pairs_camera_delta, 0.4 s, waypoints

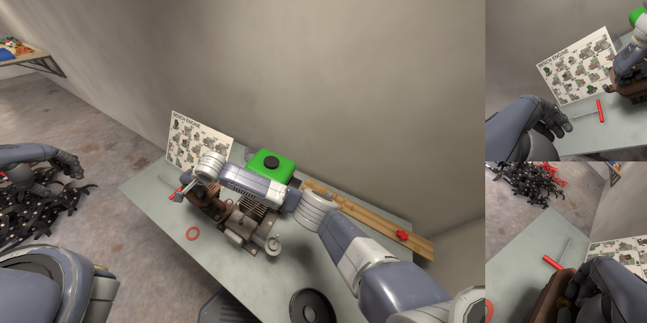R -185 119 622, 1 68 73, -82 -41 39, 6, tips 17 32 106, 18 62 108, 6 43 74, -10 40 66, -21 39 59. L -411 50 375, 0 68 73, -25 71 -66, 35, tips 15 -22 124, 21 -72 126, 4 -72 125, -13 -73 121, -28 -74 110. Base. Head 5 47. Camera 722, 0 -68 -73

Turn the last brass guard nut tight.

R: position x=-4 y=+0 z=+0 rotation rx=+0.0 ry=-24.9 rz=-26.1 grip=-6 thumb thumb_x=+0 thumb_y=+1 thumb_z=+0 index index_x=+0 index_y=-4 index_z=-1 middle middle_x=+0 middle_y=+0 middle_z=+0 little little_x=+0 little_y=+0 little_z=+0 | L: position x=-1 y=+1 z=-1 rotation rx=+0.1 ry=-0.7 rz=-0.4 thumb thumb_x=+0 thumb_y=+0 thumb_z=+1 index index_x=+0 index_y=+0 index_z=+0 middle middle_x=+0 middle_y=+0 middle_z=+0 little little_x=-1 little_y=+1 little_z=+0 | base forward=+0 left=+0 turn_left=+0.0
